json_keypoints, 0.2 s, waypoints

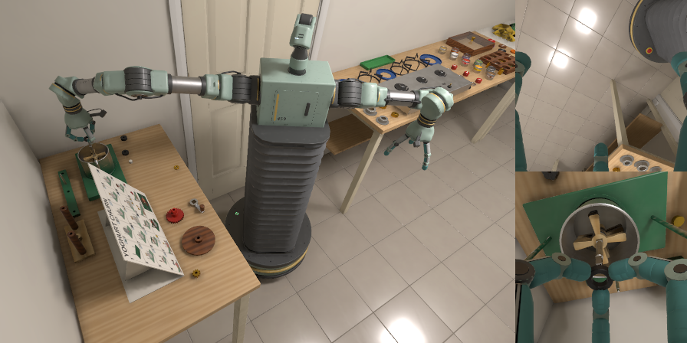R 135 -813 197, 0 2 -100, 97 -22 -1, 21, tips 0 -20 132, 16 8 132, -16 9 131. L 241 440 286, 1 0 -100, 0 -100 0, 142, tips 0 82 147, 71 -41 147, -71 -41 147. Base. Camera 1122 -224 1113, -68 7 -73, 3 100 7
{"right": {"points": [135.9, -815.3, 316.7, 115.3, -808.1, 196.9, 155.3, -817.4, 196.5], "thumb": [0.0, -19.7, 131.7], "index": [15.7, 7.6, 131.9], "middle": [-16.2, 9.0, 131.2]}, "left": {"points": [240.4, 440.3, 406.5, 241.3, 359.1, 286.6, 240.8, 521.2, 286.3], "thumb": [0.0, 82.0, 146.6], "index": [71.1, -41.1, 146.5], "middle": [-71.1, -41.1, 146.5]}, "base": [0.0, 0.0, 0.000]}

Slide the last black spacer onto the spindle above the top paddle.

{"right": {"points": [135.2, -815.6, 301.1, 121.7, -809.6, 181.3, 147.3, -815.4, 181.0], "thumb": [0.0, -15.4, 129.5], "index": [10.5, 4.8, 129.1], "middle": [-11.3, 5.2, 127.7]}, "left": {"points": [240.3, 440.4, 406.5, 241.2, 359.1, 286.7, 240.7, 521.2, 286.3]}}
